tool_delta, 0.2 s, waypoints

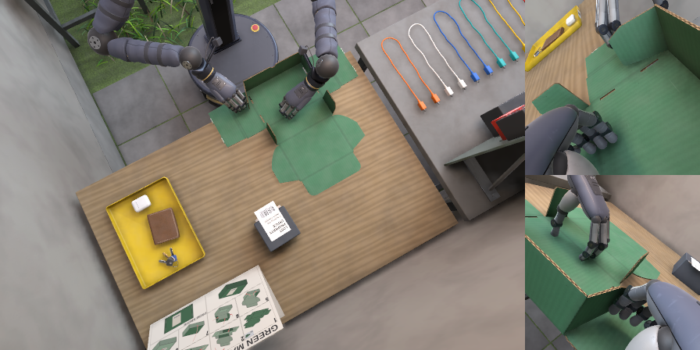R -103 1141 468, 25 97 -5, 73 -22 -65, 74, tips 15 3 124, 21 90 125, 4 93 125, -12 91 121, -27 89 109. L 107 1158 449, 0 100 -1, 82 1 57, 67, tips 16 -3 124, 21 -85 125, 4 -86 125, -12 -87 122, -28 -89 109. Base. Camera 1174, 0 99 15, 100 0 0

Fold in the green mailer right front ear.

R555518489512487522470t501522499i500488500m500491500r500492500l500496500 L501503518501501500496t500496500i500499500m500499500r500500500l500500500 B500500500
